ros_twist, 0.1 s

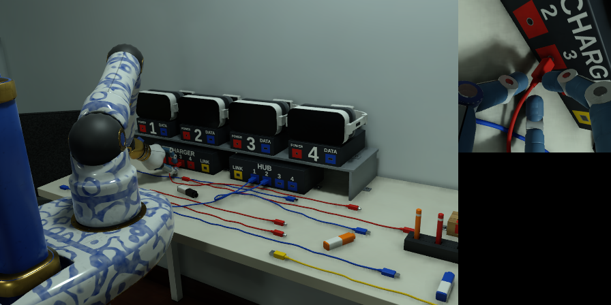R 614 338 29, 81 -1 -58, 28 -87 41, 17, tips 0 -16 147, 14 8 147, -14 8 147. Base. Camera -520 -771 612, 75 57 -33, 58 -81 -6

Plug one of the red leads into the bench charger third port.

twist: {linear: {x: 0.000, y: 0.000, z: 0.000}, angular: {x: 0.00, y: 0.00, z: 0.00}}
gripper: {position: 0.008}
thumb: {thumb_x: 0.000, thumb_y: 0.015, thumb_z: 0.000}
index: {index_x: -0.018, index_y: -0.010, index_z: 0.001}
middle: {middle_x: 0.018, middle_y: -0.020, middle_z: 0.000}
cmd_vel: {linear: {x: 0.000, y: 0.000}, angular: {z: 0.00}}
